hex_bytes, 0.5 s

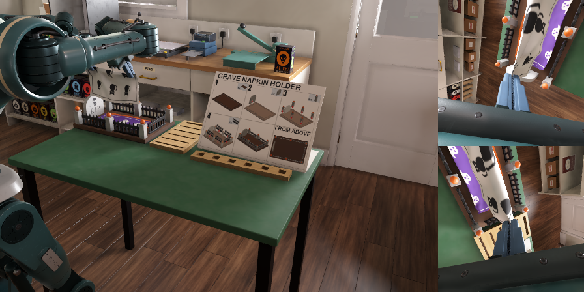R -324 378 1446, 23 85 47, 37 -52 77, 2. L -495 375 1524, 22 85 48, -36 53 -77, 2. Base. Camera 634, 1 42 91, 100 -2 0

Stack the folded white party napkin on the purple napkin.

7FFA27A1B6AF801803FFF8005DEA1F95C8067FAFD2800800800
